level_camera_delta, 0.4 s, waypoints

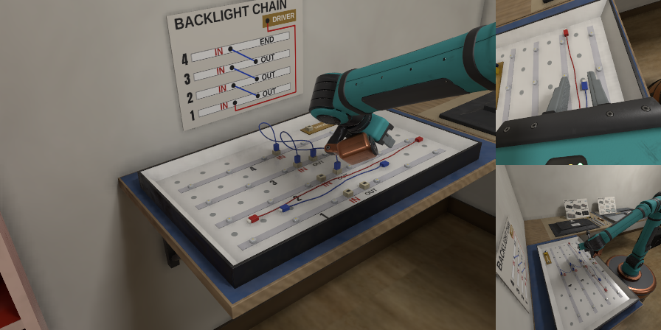R 280 459 919, 60 65 47, 58 5 -81, 31. Camera 554, -3 48 88, 100 7 0

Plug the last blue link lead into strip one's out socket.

R504533500496499496500
